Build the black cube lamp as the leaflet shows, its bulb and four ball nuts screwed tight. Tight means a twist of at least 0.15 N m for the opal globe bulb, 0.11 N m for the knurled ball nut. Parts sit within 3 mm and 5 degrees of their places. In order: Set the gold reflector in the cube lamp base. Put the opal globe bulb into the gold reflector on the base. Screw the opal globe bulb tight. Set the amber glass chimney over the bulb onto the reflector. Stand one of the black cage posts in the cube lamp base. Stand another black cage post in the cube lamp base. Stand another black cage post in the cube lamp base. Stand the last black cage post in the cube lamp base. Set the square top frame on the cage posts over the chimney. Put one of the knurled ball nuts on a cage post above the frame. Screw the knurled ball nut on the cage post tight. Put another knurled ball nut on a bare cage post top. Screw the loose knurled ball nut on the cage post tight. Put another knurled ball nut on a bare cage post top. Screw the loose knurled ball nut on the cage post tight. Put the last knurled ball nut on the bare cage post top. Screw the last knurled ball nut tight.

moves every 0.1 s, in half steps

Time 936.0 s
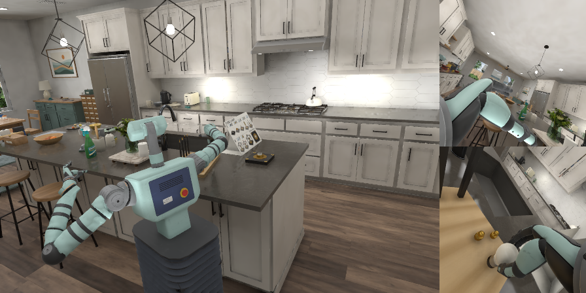C517 R473669777500600500505500600038t513514604i520564605m505564605e495632683 L305627599522506597588542477081t513510603i518411604m503411605e321678491

R454446456500492500500
R440444443500488500500
R433442437500486500500
R431442435498488500500
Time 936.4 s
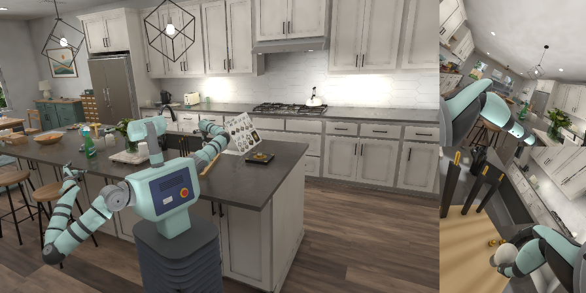C517 R461657766500600501498499600038t513514604i520564605m505564605e498622678 L305627598522506597588542477081t513510603i518411604m503411605e321678491

R431442435498488500500
R431442435498488502500
R433444437498488502500
R440448443500488502500
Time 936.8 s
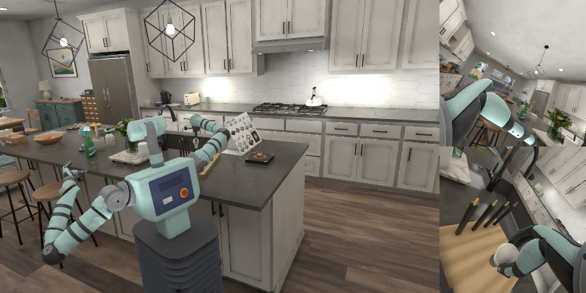C517 R446646752501600500489500599038t513514605i520564605m505564605e499617677 L305627598522506597588542477081t513510603i518411604m503411605e321678491

R450456452500490500500
R462466462498492500500
R473476475498494502500
R487486487
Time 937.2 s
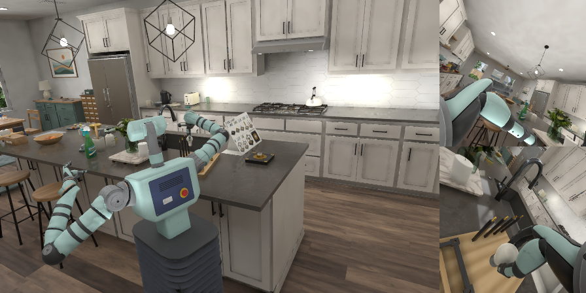C517 R437638745500600500483500599038t513514605i520564605m505564605e497619679 L305627598522506597588542477081t513510603i518411604m503411605e321678491

R498494494
hold
hold
hold
